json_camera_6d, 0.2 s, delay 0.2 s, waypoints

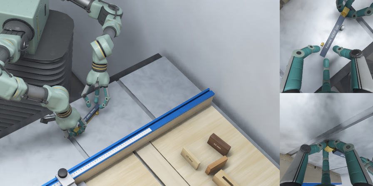R -253 152 1830, 15 56 82, 39 -79 47, 10, tips 0 -8 145, 14 6 146, -14 6 146. L -181 42 1909, -13 90 41, -86 10 -50, 41, tips 0 29 147, 24 -14 146, -25 -14 146. Camera 1540, 14 -64 -76
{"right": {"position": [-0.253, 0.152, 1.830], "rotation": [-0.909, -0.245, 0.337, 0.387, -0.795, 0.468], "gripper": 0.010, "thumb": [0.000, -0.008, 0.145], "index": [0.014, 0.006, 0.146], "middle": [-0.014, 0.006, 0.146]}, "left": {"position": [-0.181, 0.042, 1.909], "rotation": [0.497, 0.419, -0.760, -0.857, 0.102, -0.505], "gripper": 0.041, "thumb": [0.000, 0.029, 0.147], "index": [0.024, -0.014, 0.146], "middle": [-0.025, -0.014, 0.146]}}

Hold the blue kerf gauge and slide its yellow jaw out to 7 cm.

{"right": {"position": [-0.255, 0.152, 1.831], "rotation": [-0.908, -0.248, 0.338, 0.391, -0.793, 0.468], "gripper": 0.000, "thumb": [0.000, -0.001, 0.141], "index": [0.000, -0.002, 0.138], "middle": [0.000, 0.001, 0.139]}, "left": {"position": [-0.184, 0.055, 1.921], "rotation": [0.502, 0.417, -0.758, -0.854, 0.105, -0.509], "gripper": 0.020, "thumb": [0.000, 0.017, 0.147], "index": [0.016, -0.009, 0.146], "middle": [-0.016, -0.009, 0.146]}}
